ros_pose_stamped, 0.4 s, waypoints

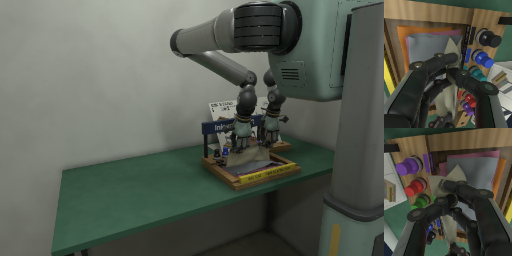R 392 -94 115, 26 0 -96, -96 0 -26, 0, tips 0 4 141, 23 2 144, 0 21 145, -23 -4 145. L 383 68 117, 27 0 -96, 96 -1 27, 0, tips 0 9 142, 23 5 143, 0 -9 146, -23 4 145. Base. Camera -445 653 490, 88 -40 -26, -42 -91 -3
right_pose: {position: {x: 0.3922, y: -0.0941, z: 0.1154}, orientation: {x: -0.702, y: 0.699, z: -0.093, w: 0.095}}
right_gripper: {position: 0.0000}
right_thumb: {thumb_x: 0.0000, thumb_y: 0.0036, thumb_z: 0.1409}
right_index: {index_x: 0.0230, index_y: 0.0016, index_z: 0.1439}
right_middle: {middle_x: 0.0000, middle_y: 0.0213, middle_z: 0.1454}
right_ring: {ring_x: -0.0230, ring_y: -0.0043, ring_z: 0.1448}
left_pose: {position: {x: 0.3829, y: 0.0683, z: 0.1171}, orientation: {x: 0.703, y: 0.698, z: 0.098, w: 0.097}}
left_gripper: {position: 0.0001}
left_thumb: {thumb_x: 0.0000, thumb_y: 0.0091, thumb_z: 0.1420}
left_index: {index_x: 0.0230, index_y: 0.0054, index_z: 0.1434}
left_middle: {middle_x: 0.0000, middle_y: -0.0088, middle_z: 0.1462}
left_ring: {ring_x: -0.0230, ring_y: 0.0038, ring_z: 0.1448}
base: {forward: 0.0000, left: 0.0000, turn_left: 0.000}

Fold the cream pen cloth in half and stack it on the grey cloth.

right_pose: {position: {x: 0.4101, y: -0.0936, z: 0.1194}, orientation: {x: -0.702, y: 0.697, z: -0.101, w: 0.102}}
right_thumb: {thumb_x: 0.0000, thumb_y: 0.0094, thumb_z: 0.1373}
right_index: {index_x: 0.0230, index_y: 0.0015, index_z: 0.1438}
right_middle: {middle_x: 0.0000, middle_y: 0.0176, middle_z: 0.1445}
right_ring: {ring_x: -0.0230, ring_y: -0.0078, ring_z: 0.1429}
left_pose: {position: {x: 0.3937, y: 0.0678, z: 0.1231}, orientation: {x: 0.702, y: 0.697, z: 0.106, w: 0.104}}
left_gripper: {position: 0.0000}
left_thumb: {thumb_x: 0.0000, thumb_y: 0.0028, thumb_z: 0.1391}
left_index: {index_x: 0.0230, index_y: 0.0056, index_z: 0.1434}
left_middle: {middle_x: 0.0000, middle_y: -0.0020, middle_z: 0.1437}
left_ring: {ring_x: -0.0230, ring_y: 0.0073, ring_z: 0.1429}
base: {forward: -0.0003, left: -0.0005, turn_left: 0.000}
